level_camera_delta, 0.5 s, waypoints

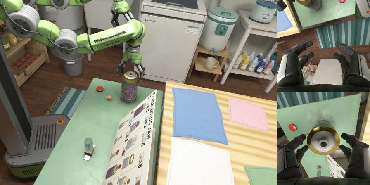R 27 625 836, 0 100 0, 96 0 -28, 95, tips 19 -55 147, 18 55 147, -18 55 147, -18 -55 147. L -31 473 1064, 24 97 -6, -89 24 40, 60, tips 18 38 147, 18 -37 146, -18 -37 146, -18 37 146. Base. Camera 802, 7 66 74, 99 -11 0

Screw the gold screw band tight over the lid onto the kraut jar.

R500500500500440500501t500499500i500500500m500500500r500499500 L500500500500500500501i500500500m500500500r500500500 B500500500
